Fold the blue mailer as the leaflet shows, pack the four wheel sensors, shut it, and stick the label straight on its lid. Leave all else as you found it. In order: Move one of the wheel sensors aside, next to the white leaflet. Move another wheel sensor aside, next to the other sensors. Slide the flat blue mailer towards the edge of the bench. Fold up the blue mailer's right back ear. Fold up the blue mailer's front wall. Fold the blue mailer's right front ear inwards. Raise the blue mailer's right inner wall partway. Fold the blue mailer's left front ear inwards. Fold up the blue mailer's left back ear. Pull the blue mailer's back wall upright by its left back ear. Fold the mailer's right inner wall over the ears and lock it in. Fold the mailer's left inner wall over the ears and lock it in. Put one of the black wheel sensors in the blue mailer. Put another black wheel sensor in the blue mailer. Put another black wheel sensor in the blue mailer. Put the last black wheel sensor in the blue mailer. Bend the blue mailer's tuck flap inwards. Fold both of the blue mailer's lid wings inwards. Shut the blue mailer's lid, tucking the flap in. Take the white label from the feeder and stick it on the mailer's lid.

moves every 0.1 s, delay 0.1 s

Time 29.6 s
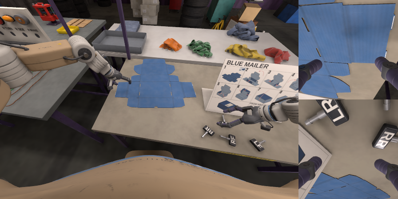C555 R592617305466588532431500427075t500454646i500546646e642539237 L457618363520590538402519507076t500547646i500454647e405540299 E500555

R458480541502518503500 L511506519507500500500
R461483543501516504500e477484559 L510505518507500500500
R462487546501516504500 L511505518507500500500
R466492549502515504500 L511506519507500500500
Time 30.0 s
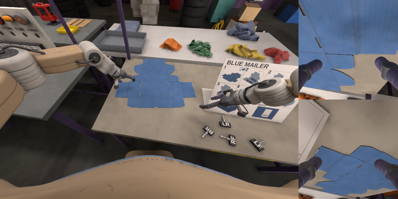C555 R575610323471586542415497447075t500454646i500546646e636533261 L461621371520586546402518509076t500547647i500454647e411543301 E500555

R468498550502514504500 L511506519508499500500
R472504552502512504500 L511505518508499500500
R475508553502511504500e462505539 L511505518508500500500
R479513553501511504500 L511505518508500500500
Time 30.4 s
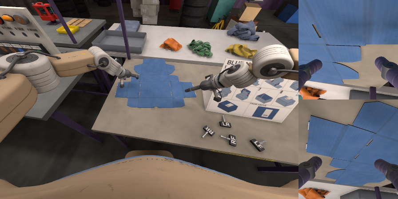C556 R561609345476584549407493465075t500454646i500546646e622531282 L467624380519581555402516510076t500547646i500454647e419547302 E500555

R482517553501510504500 L510506517508500500500
R485520553502509503500 L506503510506500500500
R488522553502508503500
R490523549502507503500
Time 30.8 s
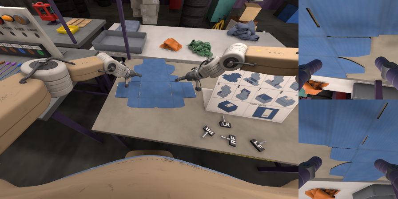C556 R553616368478582553403488479075t500454646i500546646e604537295 L471626387519576562402515512076t500547647i500454647e426552301 E500555

R493523545502507502500
R496516532501505501500
R500506512501502500500
hold
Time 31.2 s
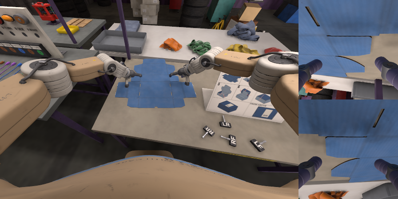C556 R549625387480581555402484488075t500454646i500546646e585547301 L471626387519575563402515512076t500547647i500454647e426552301 E500555

hold
hold
hold
R500499497
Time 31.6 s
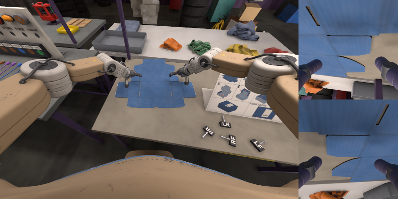C556 R549626388480581556402485488075t500454646i500546646e585547301 L471626388519575563402515512076t500547647i500454647e426552301 E500555

L498498498
hold
R499498497 L498498498
hold
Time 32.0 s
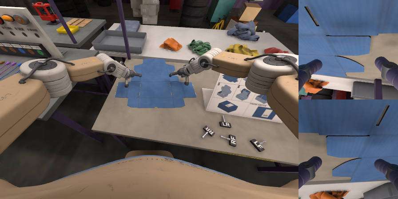C556 R550626388481581556402485488075t500454646i500546646e585547301 L471626387519575563402515512076t500547647i500454647e426552301 E500555

hold
R500508497 L499509497
R500518497 L499519497
R499520497 L500519497
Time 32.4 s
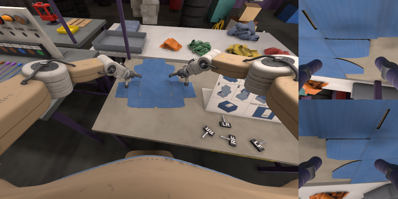C556 R549629387481581556402485488075t500454646i500546646e585548301 L470629387519575563402515512076t500547647i500454647e426553301 E500555

R499513497 L501513497
R499506497
L500504496
hold
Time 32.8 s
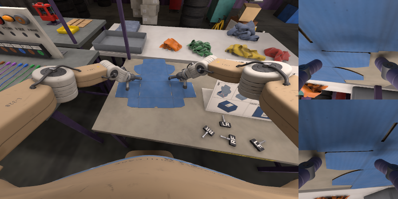C555 R549633388481580556402485488075t500454646i500546646e582553301 L470633388519575564402514512076t500547646i500454647e429557301 E500555

Rt500499501
R499502495 L500503495
R496501488498501501500 L502502488497500499500
R493500479496501501500 L503500481495500499500
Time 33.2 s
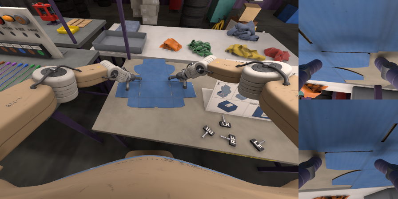C555 R549633387481580557402486488076t500453646i500546646e582553301 L471633387518575564402513512075t500546646i500454647e429557301 E500555

R493499476494501502500e508492500 L501500479493501499500t500500499e492492502
R495499477493502502500 L498500480492501499500
R496500477492502501500 L496500481491501499500
R496500475492502501500t500501500 L496499480491502499500
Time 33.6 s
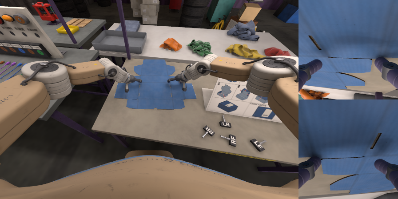C556 R547633379482584551402485491077t500453646i500546646e586549301 L471633380519580557402514512075t500546645i500454647e425553301 E500555

R496500473492502501500 L496499479491502499500t500501501
R496500473492502501500 L496499478490502499500
R496500472491502501500 L495500477490502500500
R496500471490502502500 L495500476490502500500
